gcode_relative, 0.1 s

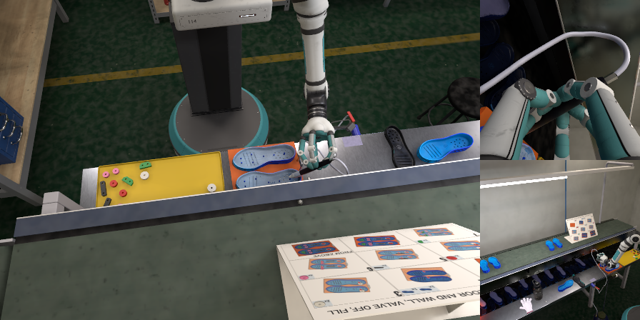R 678 273 170, 97 -18 -17, -11 -93 35, 16, tips 0 -10 139, 11 -9 141, 9 17 143, -8 18 144, -11 -10 141. Base. Camera 1037 -18 1035, -43 6 -90, 15 99 0

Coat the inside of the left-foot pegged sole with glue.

G91 G1 X-1.6 Y-18.4 Z0.5 A-3.4 B0.9 C0.8 S1.3
